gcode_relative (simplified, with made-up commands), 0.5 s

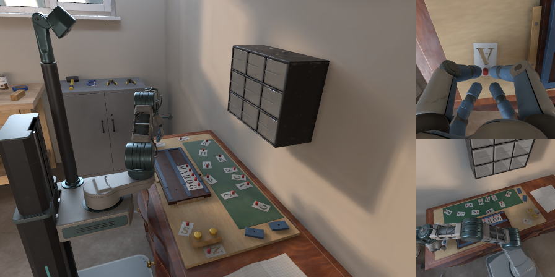R 377 488 57, 0 0 -100, -82 -58 1, 27, tips 0 -23 158, 22 0 157, 0 23 158, -23 0 158. Base. Camera 91 -989 775, 36 83 -43, 93 -37 4

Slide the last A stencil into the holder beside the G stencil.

G91 G1 X0.9 Y-0.3 Z-24.5 A0.0 B0.0 C0.0 S26.8
